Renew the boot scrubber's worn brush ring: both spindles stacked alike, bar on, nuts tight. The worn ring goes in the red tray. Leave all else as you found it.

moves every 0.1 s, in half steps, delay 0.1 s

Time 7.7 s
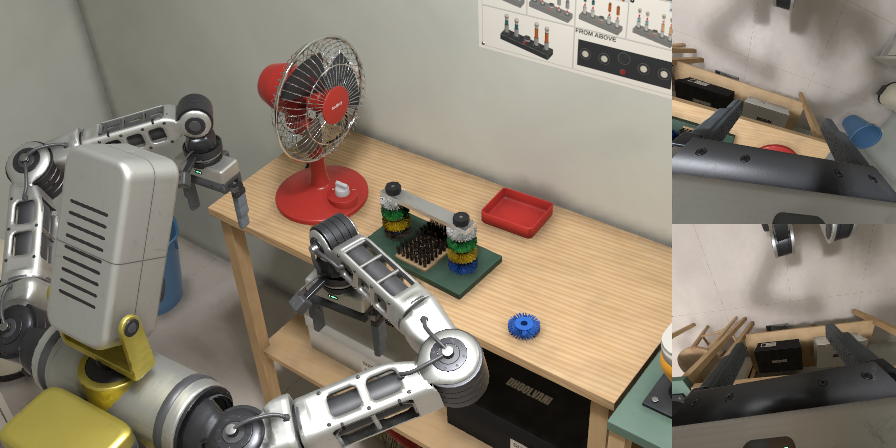C539 R471779521500600500418500557110e510736461 L413761590500600500417500556110e343719576

hold
B500500497
B500500488
B500500475
L502500500 B500500463
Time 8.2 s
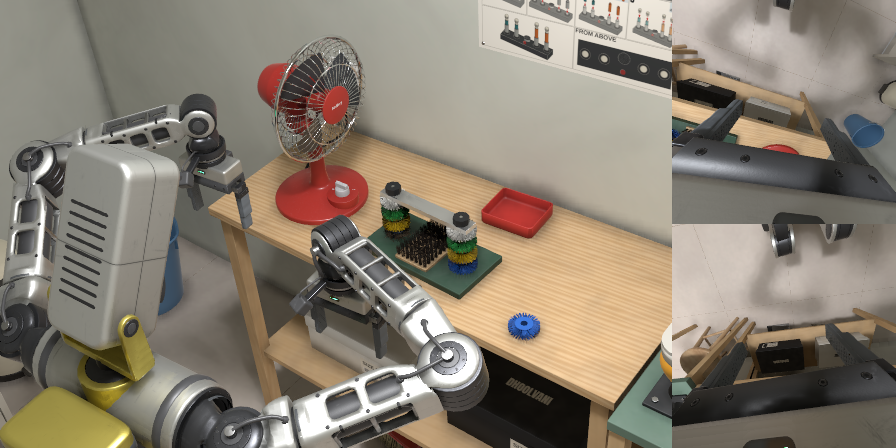C539 R472779519500600500419500559110e510736459 L416762589500600500419500558110e345719577

R502500498 B500500452
L502500498 B500500443
L502500498 B500500435
B500500429
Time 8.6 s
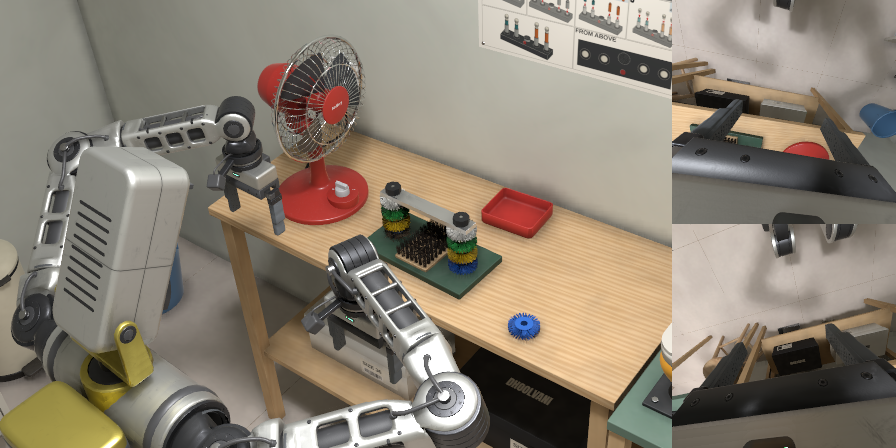C539 R479779505500600500429500570110e507736442 L434762583500600500428500570110e360719581

B500500424
B500500422
B500500423
B500500425
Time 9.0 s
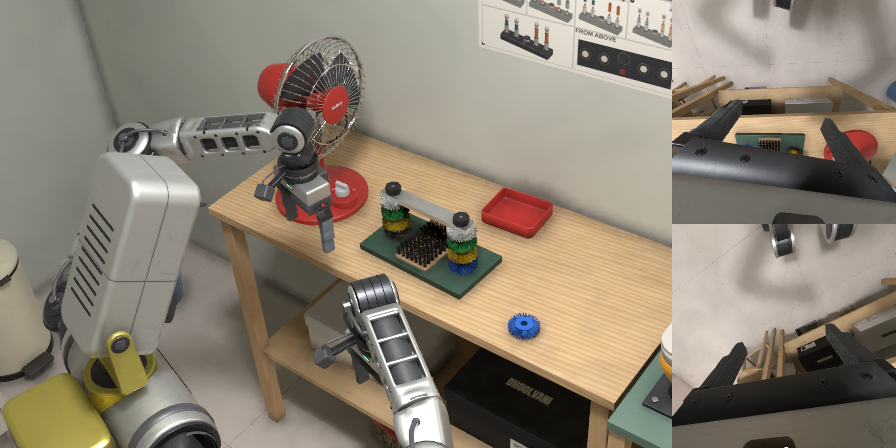C539 R485779482500600500446500584110e499736415 L459762569500600500446500584110e386719584

B500500429
B500500435
B500500443
B500500452
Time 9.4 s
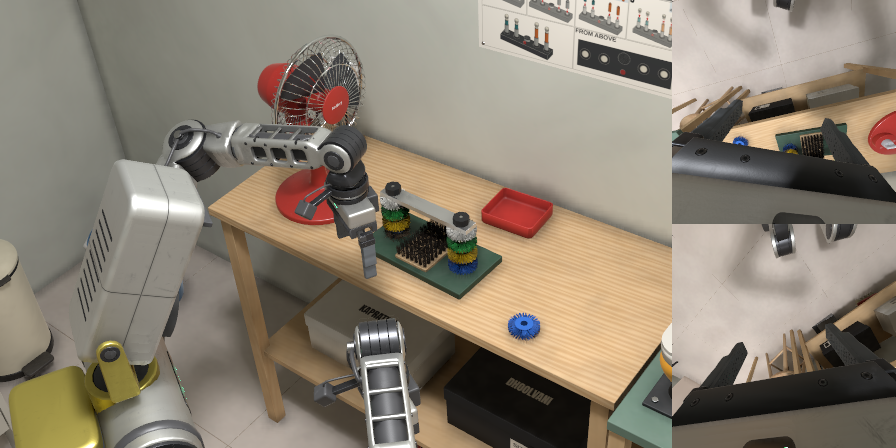C539 R486779461500600500465500594110e485736392 L479762551500600500464500593110e411719581

B500500463
B500500475
R500500502 L498500502 B500500487
B503500496
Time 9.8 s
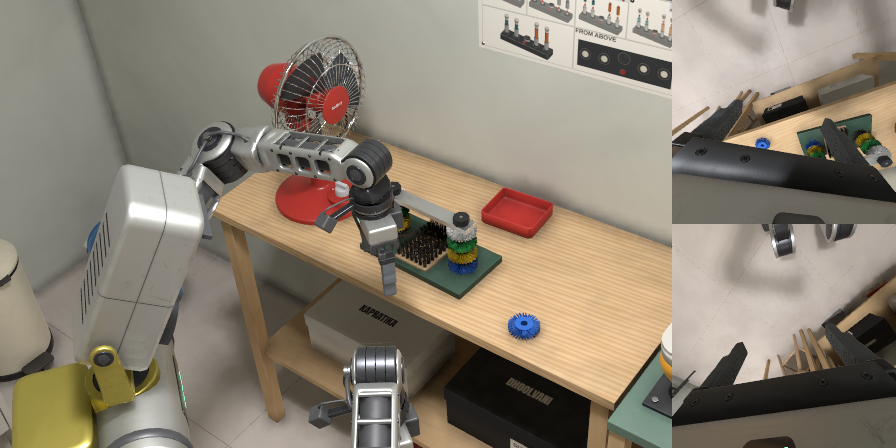C539 R485779452500600500474500597110e475736381 L486762542500600500474500596110e424719577

R500500502 B512500500
B525500501
B538500500
L502502502 B548500499
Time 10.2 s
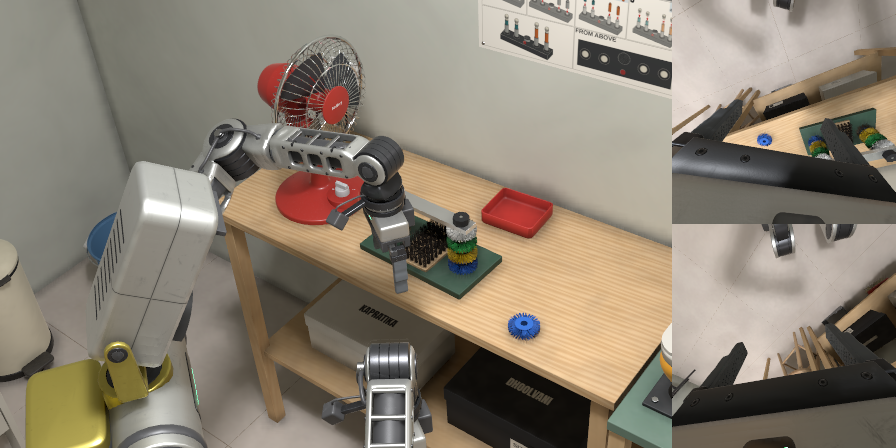C539 R492779453500600500475500597110e480736382 L493761543500600500474500597110e430719579

B556500499
B561500499
B564500500
B565500500
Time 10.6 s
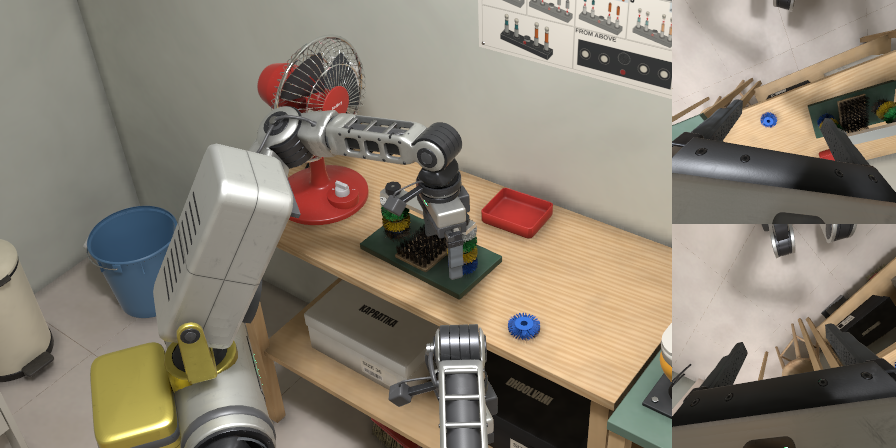C539 R516779459500600500475500597110e502736388 L517761549500600500474500597110e452719584

B563500499
B559500499
B552500499
B543500500
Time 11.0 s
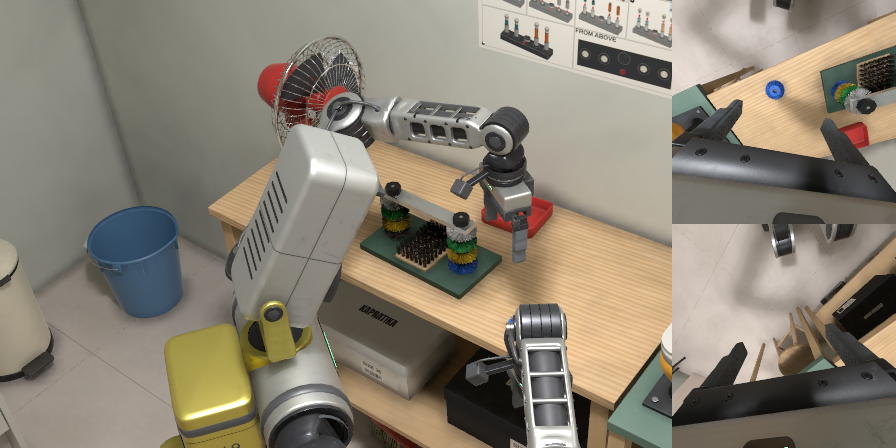C539 R542779466500600500475500597110e528736395 L543762556500600500475500597110e479719591

B532500500
B520500500
hold
B501500505
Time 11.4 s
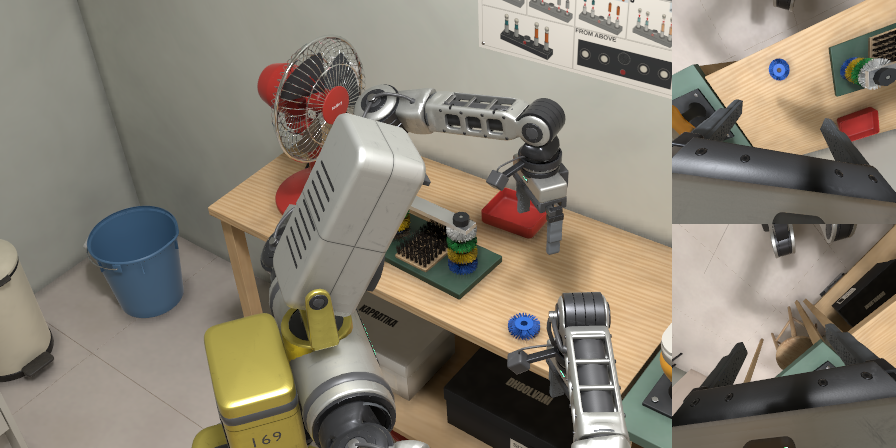C539 R554780469500600500475500597110e543736398 L555762559500600500475500597110e493719595

B499500515
B500500526
R500500502 L500500502 B500500536
B500500546
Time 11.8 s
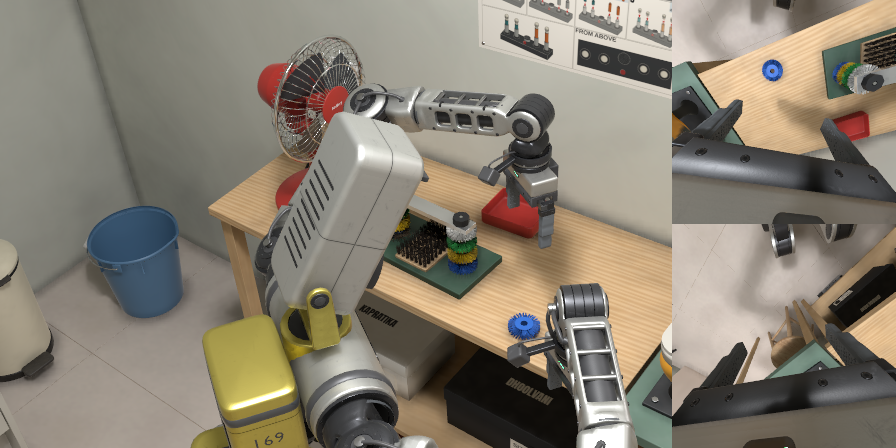C539 R554779474500600500470500595110e546736402 L551762564500600500469500595110e489719596

R500500502 L498500502 B501500554
B501500562
B500500568
B500500574
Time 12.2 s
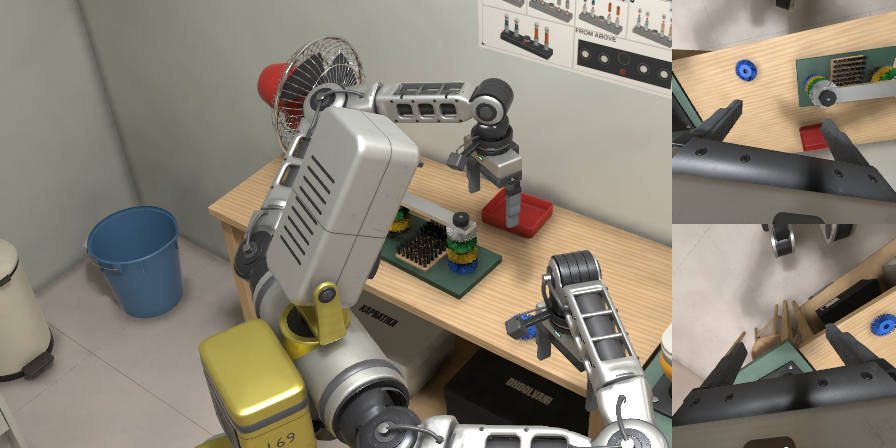C539 R554779492500600500454500589110e558736418 L536762580500600500454500589110e471719601

B500500577
R500500502 B500500579
B500500580
L498500500 B500500580
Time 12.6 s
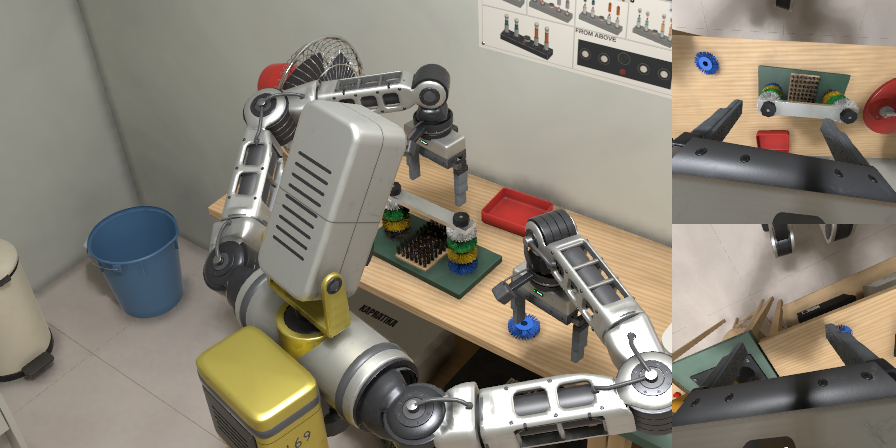C539 R550779515500600500435500576110e571736443 L512761596500600500435500576110e444719602

B500500577
B500500573
B500500568
L502500500 B500500562
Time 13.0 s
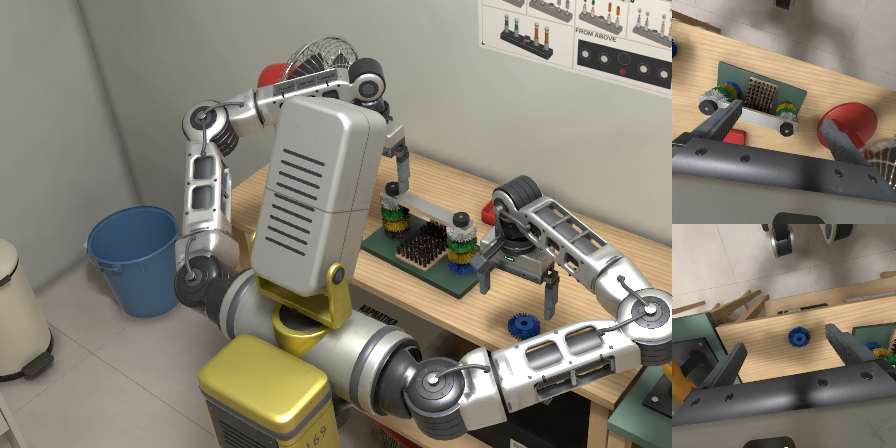C539 R541779536500600500419500559110e577736472 L485762606500600500419500559110e417719596

R500500498 B500500555
B500500546
B500500536
R502500500 L502500500 B500500526
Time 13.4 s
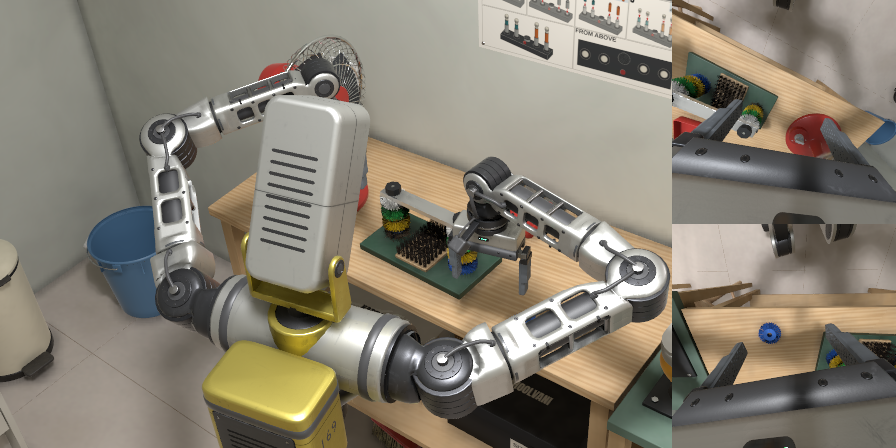C539 R532779549500600500411500546110e578736493 L466762610500600500411500545110e399719589

B500500515
R502500498 L502500500
hold
hold
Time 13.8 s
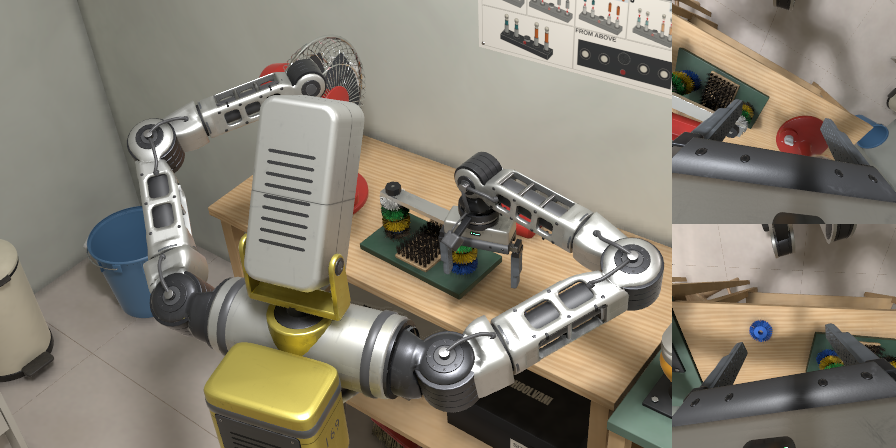C539 R530779552500600500409500543110e577736499 L461762610500600500409500542110e394719586

hold
R499498508500522500460 L508504503500522500460
R498496518500546500460 L519506508500548500460
R497494530500574500460 L529512513500576500460
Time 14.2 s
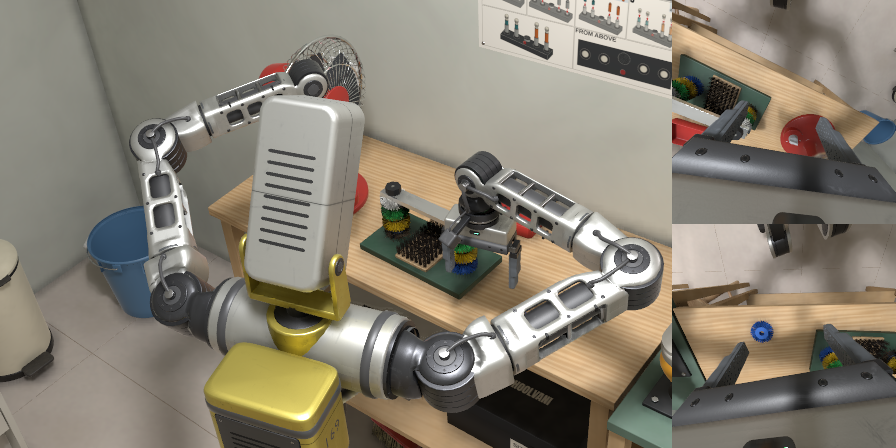C539 R530779553500600500415500552090e577736499 L463762611500600500415500552081e395719586

R497492536500594500472 L536516515500596500476e537514513
R496490541500604500500 L540516516500606500500e541514510
R496490543500608500500 L542514516500610500500e543516510
R496492543500610500500 L542516516500610500500e541518508
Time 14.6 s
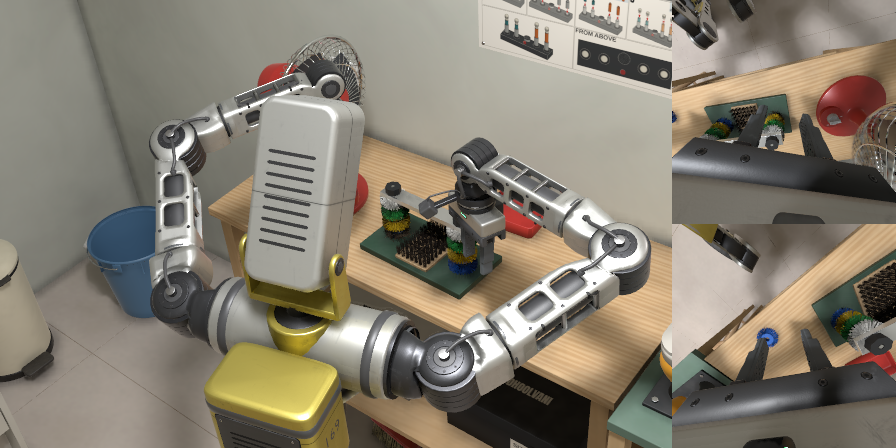C539 R529777561500600500468500595047e574733504 L470765614500600500469500595045e403722589

R498492540502608500500 L540516518500610500500e541518506
R496490541502608500500 L540516518500610500500e547518506
R496490543500608500500 L542516516502610500500e545518504
R496492543500608500500 L542516516500610498500e544518502
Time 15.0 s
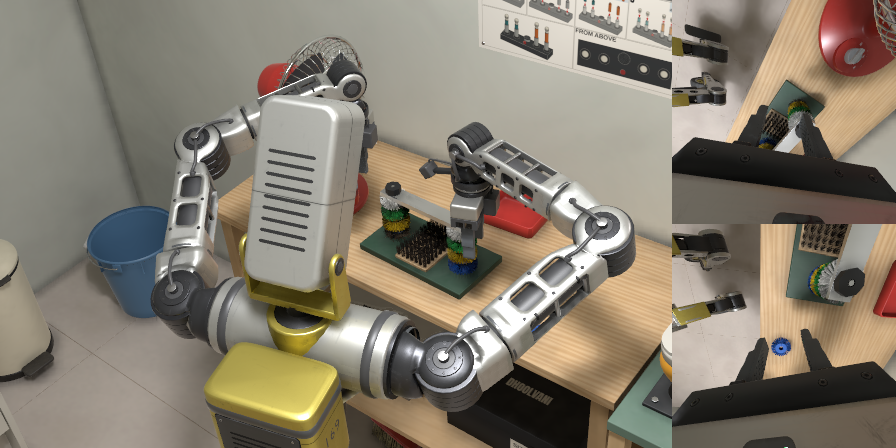C539 R528775570500600500546500589047e570729510 L479768618500600500548501588045e413726590

R496492541500608500500 L540516516500610498500e546516500
R496494541500608500500 L540516518500610500500e548516495
R496496543502608500500 L542516516502608500500e552518495
R496500543502608498500 L540516514502602500500e547512491
